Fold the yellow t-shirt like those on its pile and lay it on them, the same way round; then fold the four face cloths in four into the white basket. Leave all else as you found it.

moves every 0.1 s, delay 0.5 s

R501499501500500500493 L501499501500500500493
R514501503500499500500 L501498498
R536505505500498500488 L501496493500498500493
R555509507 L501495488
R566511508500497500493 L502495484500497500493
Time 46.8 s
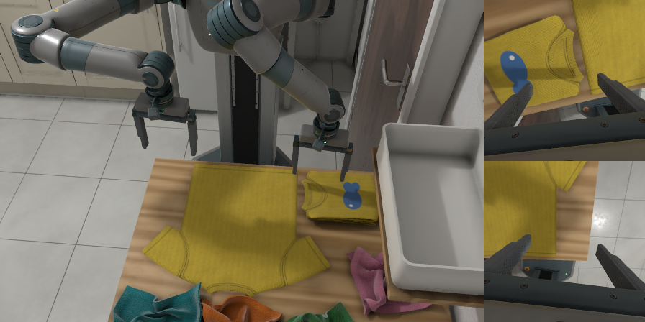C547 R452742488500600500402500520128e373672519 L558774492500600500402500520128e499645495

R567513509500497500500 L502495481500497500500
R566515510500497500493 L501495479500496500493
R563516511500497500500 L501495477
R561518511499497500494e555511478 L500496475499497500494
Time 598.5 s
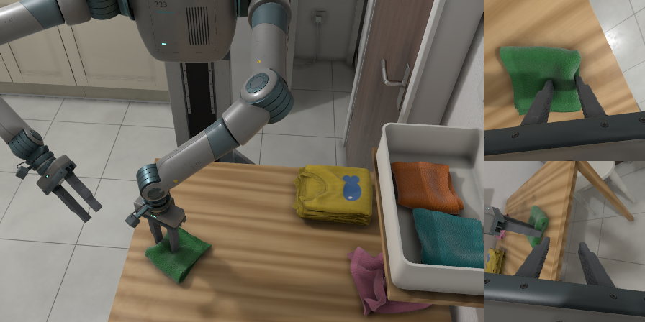C547 R398778459567555450438578504057e303690540 L449790442501600500411501546044e517683474

R512502503499501498500e503513498 L478501504
R510503500e504510495 L479501504
R509503499e504506493 L479501503
R508503497e505503490 L480501503
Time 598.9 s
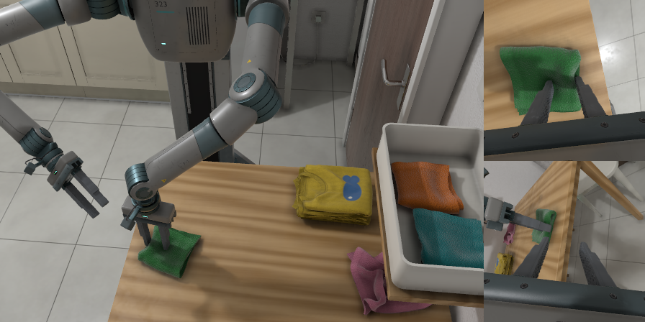C547 R402780465568549446444583505060e304691539 L442790442501600499402501522044e510683475

R507502496 L481501504
R506503494 L482501504
R505503494 L483501504
R504502496 L487501503
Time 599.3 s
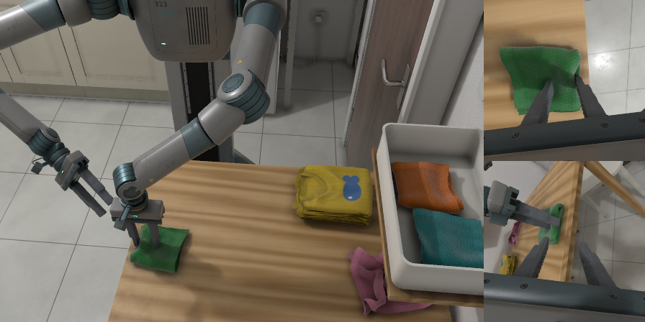C547 R406781466569546444447585505060e304695538 L434790443501600499400501508044e503685476

hold
hold
hold
hold
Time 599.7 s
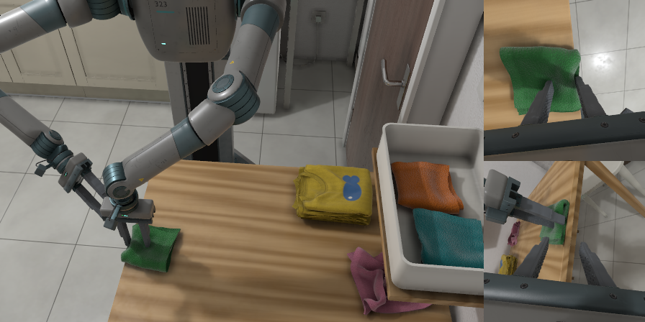C547 R408782465569546444447585505060e306695535 L428790443501600499400501508044e498686477

L495501502500500501507
L490501503501500501513
L488501503
L488501503500500501506
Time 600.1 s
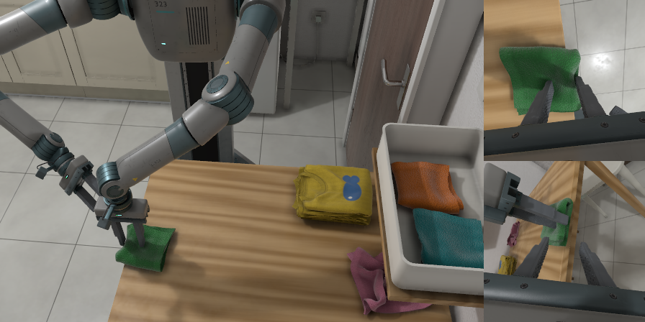C547 R408783463569546444447585505060e307696534 L425790444501600499400501508044e495687478

L490501503
L493499503
L497493502
L500484502500500501497
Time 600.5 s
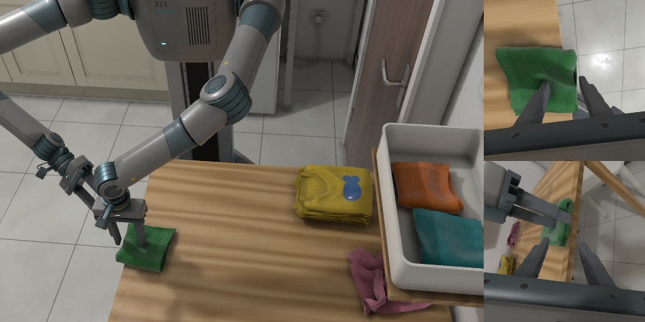C547 R408783463569546444447585505060e307696534 L423790444501600500400501508057e493687478

L502474501e503483497
L504466501500501501500e508475497
R501498501 L507463501500506501500
L510465501500513501497
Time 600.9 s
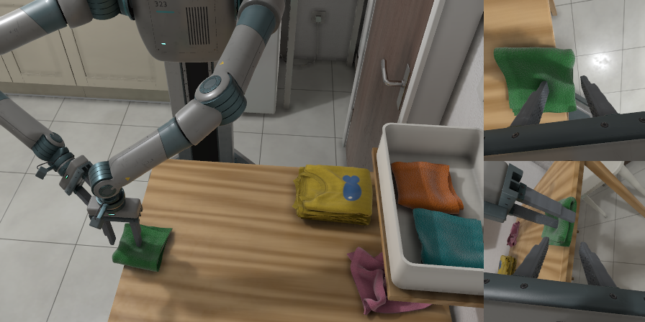C547 R408783463569546444447585505060e307696534 L420790444501600499400501508064e490688479

L514469501500518501500
L517471500500520501500
L521472500500520501500
L524473499500520501497
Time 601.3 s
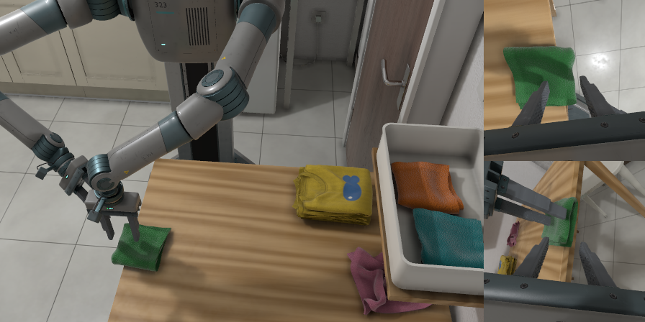C547 R408783463569546444447585505060e307696534 L421782444500600499400500509061e492683478

L526473499500520501500
L528475499500521501500e528485497
L529475499500521501500e528484498
L530477500500521501500
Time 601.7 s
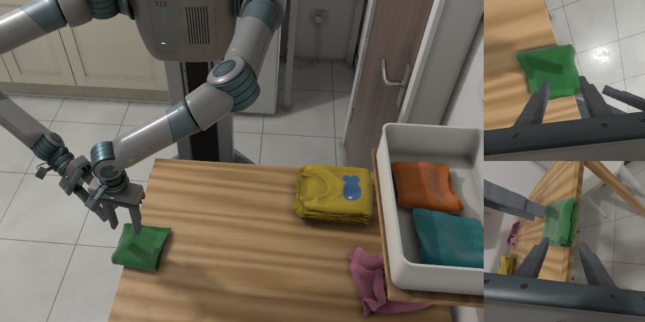C547 R408783463569546444447585505060e307696534 L425773444499600499404499527058e498676477

L529478500500520501500
L528479500500520500497
L527480500500521500500
L527481500500522500500
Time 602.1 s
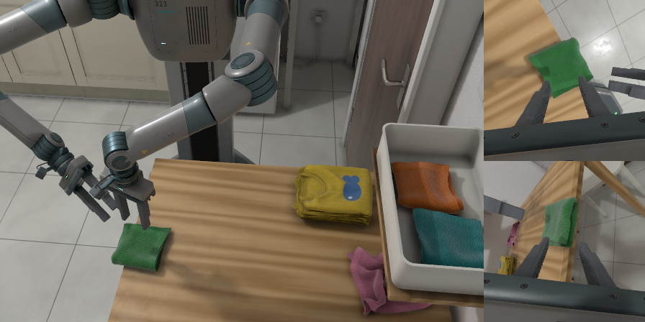C547 R408783463569546444447585505060e307696534 L433764443497600499413498549055e508670475

L527483501499522500500
L527483501499522501500
L527484501499522501500e526492503
L527483501499522500497
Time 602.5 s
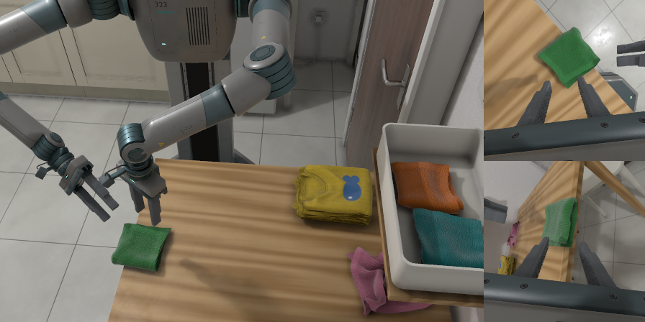C547 R408783463569546444447585505060e307696534 L442757443496600500426498567052e519665475

L527484501499522500500
L527485502499522500500
L528486501499521500500
L528487501499522500500
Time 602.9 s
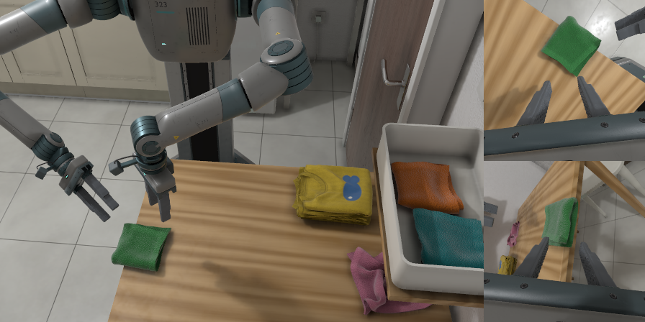C547 R408783463569546444447585505060e307696534 L450752443496600500445498584052e528663476

L528488501500522500500
L528488502500522501500e525497506
L528489502499522501500
L528490502499521501500
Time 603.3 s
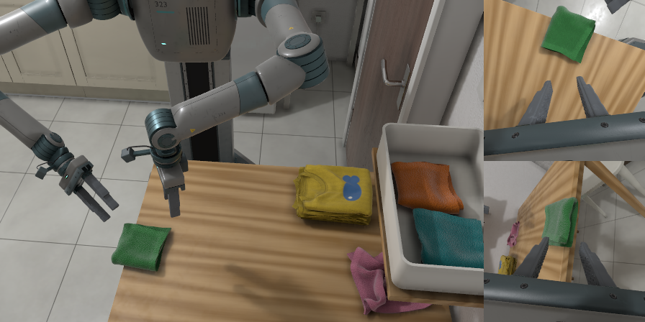C547 R408783463569546444447585505060e307696534 L459747443495600500468499595049e537660477

L521493502499515500500
hold
hold
hold
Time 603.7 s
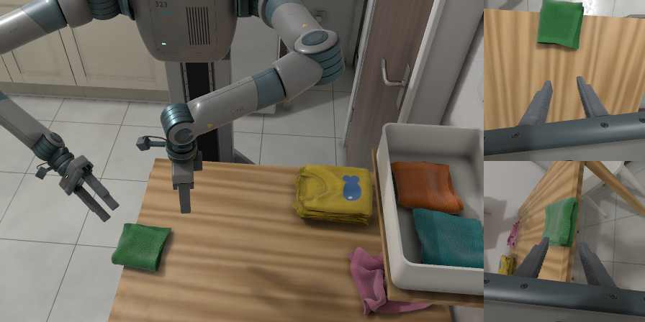C547 R408783463569546444447585505060e307696534 L468743443495600500492499600049e545659479

R501499501
hold
hold
hold
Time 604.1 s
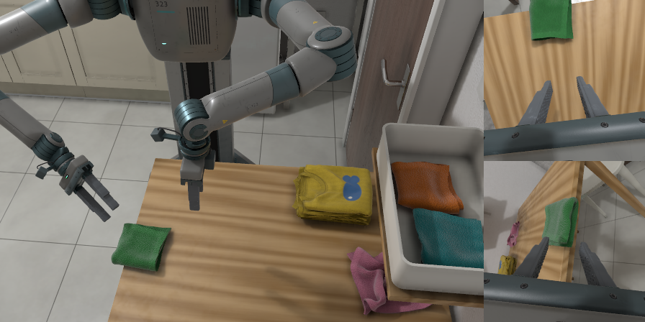C547 R408783463569546444447585505060e307696534 L474741444494600500508501600049e552658481

L502500501
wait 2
R508503492500502499503
R515508484500504498504
R522512478500505497500
R523513476499505497500 L501499501
R523513477499504498500
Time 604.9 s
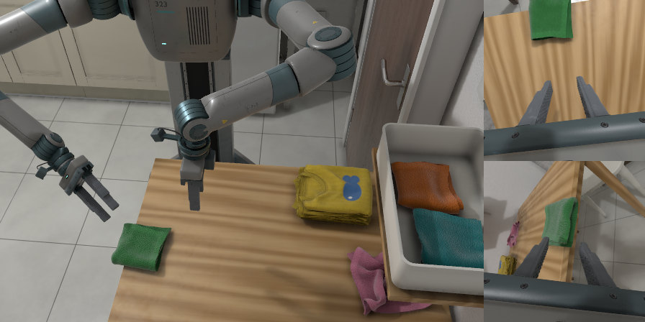C547 R408783463569546444447585505060e307696534 L474741444495600500508500600049e552658481

R523513479
R523513481
R521512483
R515508488
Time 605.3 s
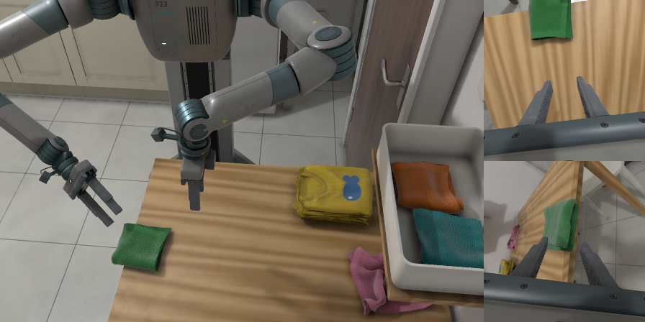C547 R412785459568545442449586506064e310698529 L474741444495600500508500600049e552658481

hold
R504500498
R501499500500500500489
hold
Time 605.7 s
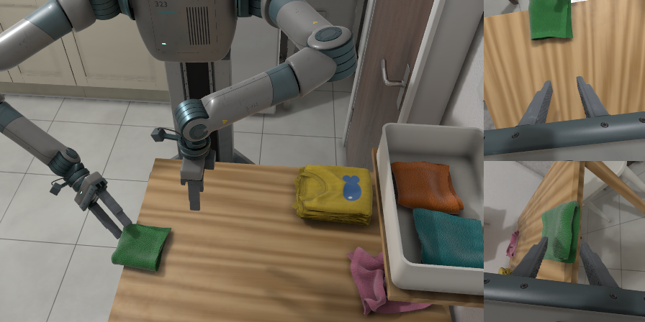C547 R419790452567543440451587507064e317704520 L474741444495600500508500600049e552658481

R500499501
hold
R500498502500500501490
hold
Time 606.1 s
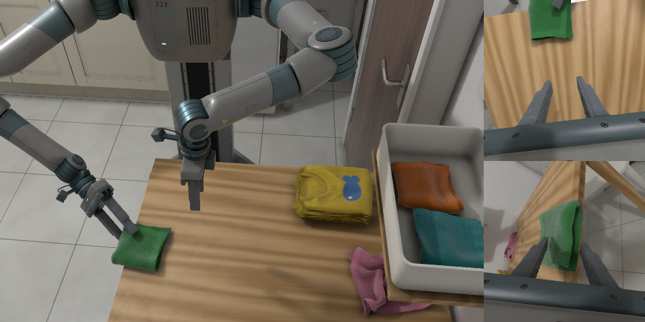C547 R423792449567543440451587508064e321706517 L474741444495600500508500600049e552658481

R500497502500500500490
R500498503
R499498503500500500490
R499498503
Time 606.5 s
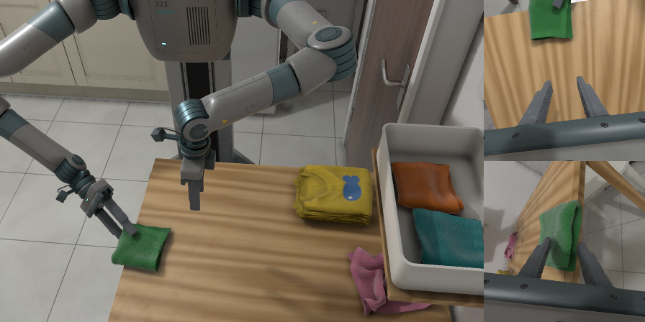C547 R423792449567543440451587508043e321706517 L474741444495600500508500600049e552658481

R498498503500500500497
hold
hold
hold
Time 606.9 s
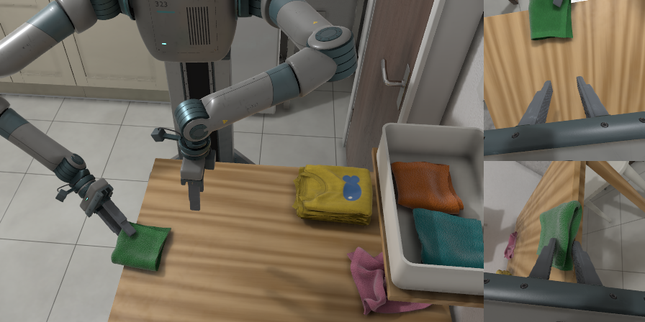C547 R423792449567543440451587508023e321705517 L474741444495600500508500600049e552658481

R501499501500500501490
hold
hold
hold
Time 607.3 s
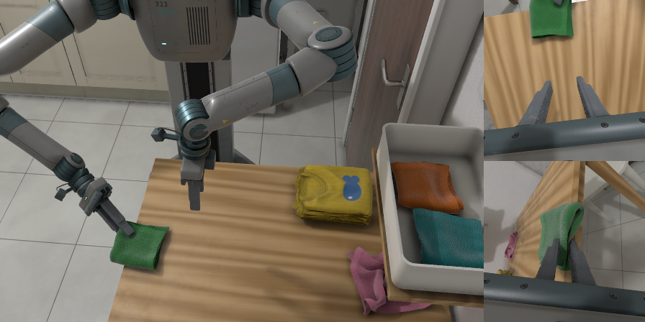C547 R422791450567543440451587508021e320705518 L474741444495600500508500600049e552658481

R500499501500500500496
R500499501500500500490
hold
R500500501500500501494
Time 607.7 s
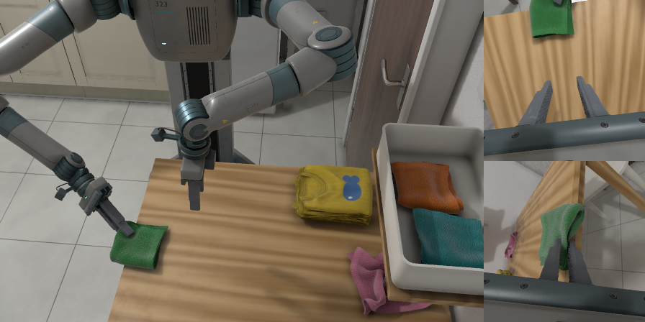C547 R422791450567543440451587508014e320705518 L474741444495600500508500600049e552658481

R501501501499500501494
R501500501499500501494
hold
R500500501500500500500
hold
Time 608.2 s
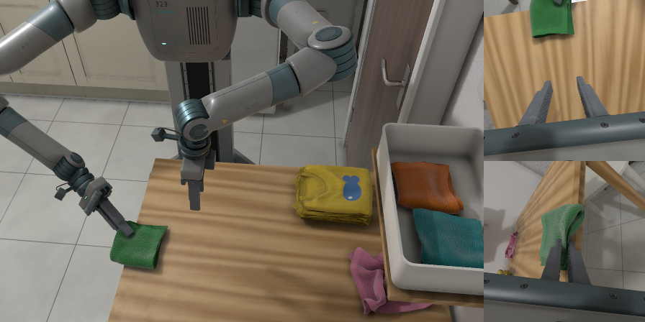C547 R422791450567543440451587508012e320705518 L474741444495600500508500600049e552658481

hold
hold
hold
hold
hold
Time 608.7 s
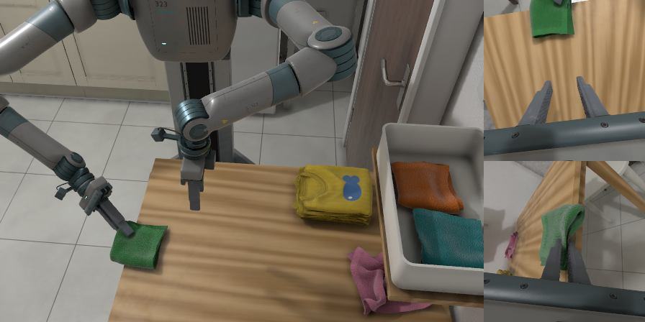C547 R422791450567543439451587508012e320705518 L474741444495600500508500600049e552658481

R502483502501500502500e501480491
R503466502501500504500e501464487
R507454494496497507500e501461487
R511451485490494509500e502467489
R516456481486490509500e506476488
R518460481484488509500
R521465485484486510500
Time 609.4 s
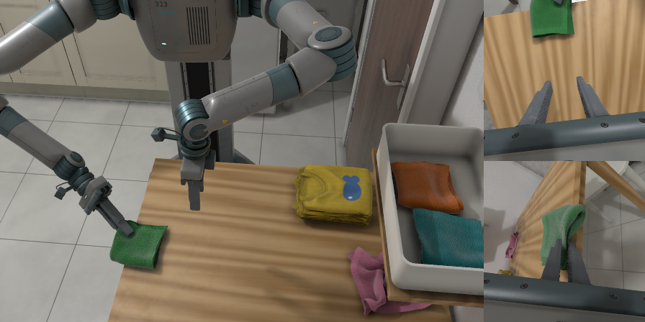C547 R422789450567544439451587508012e320704518 L474741444495600500508500600049e552658481

R523469490485485511500
R525473495487484511500
R526476498488483511500
R526480501489482511500
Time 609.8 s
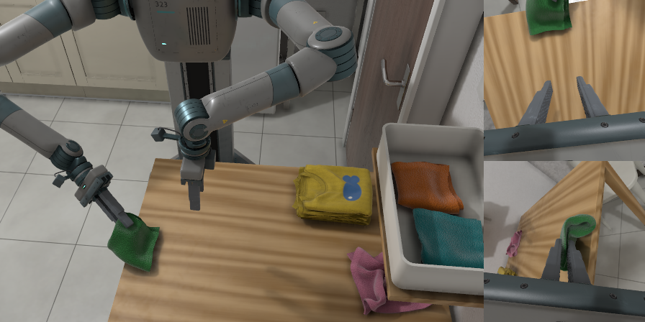C547 R425774446567544440443582497011e320692514 L474741444495600500508500600049e552658481

R525483503489481511500
R525486506490481512500
R525487507490480512500
R524490509491481512500
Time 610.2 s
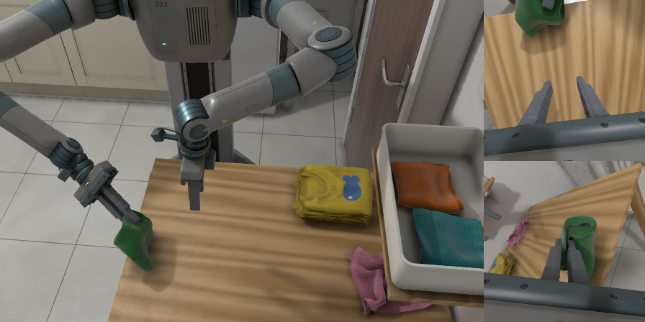C547 R432765442571542444437573475011e323684509 L474741444495600500508500600049e552658481

R522492509492481512500
R520494509492482511500
R518495509492481512500
R517496510492481512500
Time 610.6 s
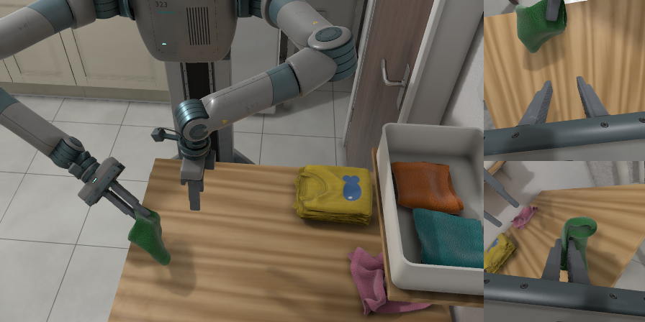C547 R440760443577546455436561454011e328678504 L474741444495600500508500600049e552658481

R515497510492481512500
R513498509492481512500
R511498508492481512500
R509498507492482513500
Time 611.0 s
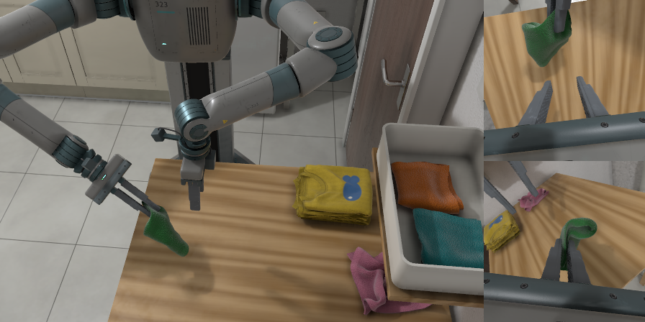C547 R447758445579552466440549436011e332673501 L474741444495600500508500600049e552658481

R508499505492482513500
R506500504492483513500
R505500503493483513500
R502500501492483513500
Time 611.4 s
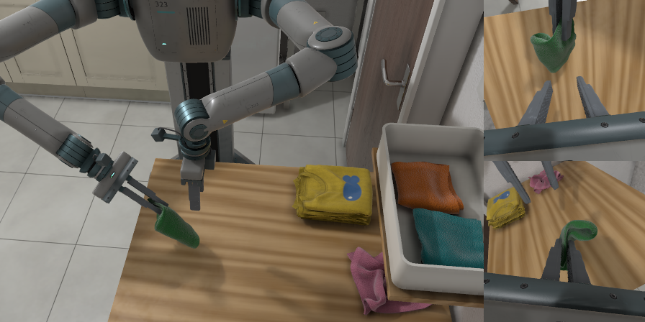C547 R451757448577560478450535421011e335674499 L474741444495600500508500600049e552658481

R500500499492483514500
R498499496492483514500
R497499495492484515500
R496498493493485515500
